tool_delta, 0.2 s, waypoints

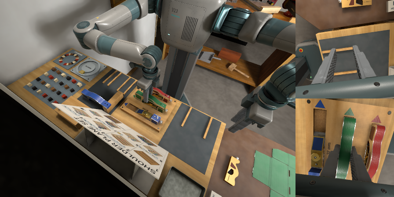R 18 581 419, -2 100 -3, 54 4 84, 25. L 363 480 223, 0 100 0, -53 0 -85, 40. Base. Camera 649, 3 81 58, 100 -3 0

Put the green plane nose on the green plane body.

R501499500491500499475 L500500500500500500500 B500500500
